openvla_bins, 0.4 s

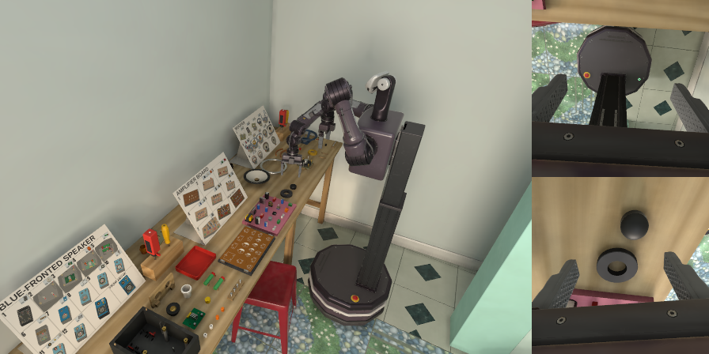R 145 -17 1917, -6 92 39, 98 12 -13, 90. L 316 -192 1769, -3 83 56, 47 -49 74, 110. Base. Camera 1964, 3 -82 -57

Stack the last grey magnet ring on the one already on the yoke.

110 166 107 121 111 117 209 128 128 127 128 128 128 255 128 128 128
